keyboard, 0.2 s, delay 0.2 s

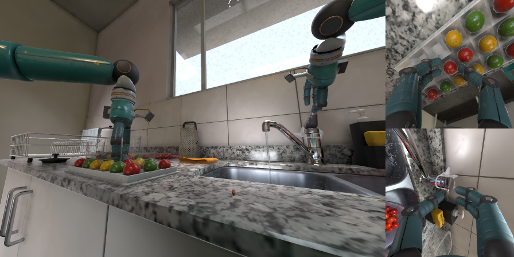R 401 -145 409, 40 57 72, 28 -82 49, 21, tips 0 -20 145, 12 19 147, -12 19 147. L -190 24 336, 0 100 0, 37 0 -93, 30, tips 0 24 146, 12 -23 146, -12 -24 147. Base. Head 29 -9. Camera 227, 0 -15 99, 100 0 0

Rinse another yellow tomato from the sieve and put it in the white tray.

L> d28 r15 e1 l1
